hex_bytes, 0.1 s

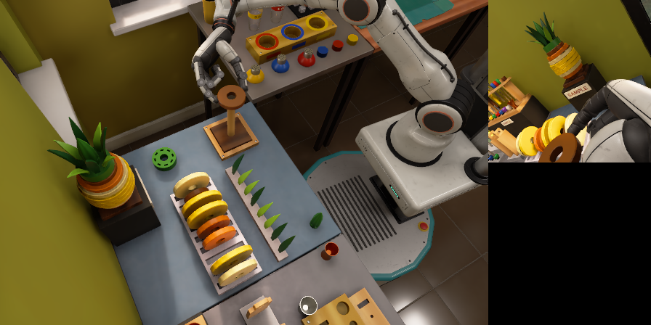R -17 778 647, 46 31 -83, -88 3 -47, 44, tips 22 22 177, 21 111 178, 9 64 89, -14 61 79, -31 60 72. Base. Camera 982, 3 88 48, 100 -4 0

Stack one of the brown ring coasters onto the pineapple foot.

7A2801817800800800CA2800800800800800800800800800800800800800800800800800800
